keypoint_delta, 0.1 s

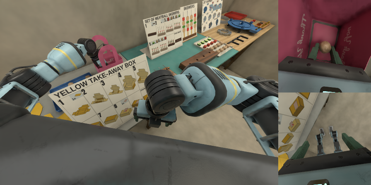R 51 373 115, 0 100 0, 99 0 -16, 110. L -226 470 532, 27 94 18, 56 0 -83, 37. Base. Camera 533, 0 83 56, 100 0 0

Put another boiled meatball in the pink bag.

R500500500 L500500500508500489493500511 B500500500
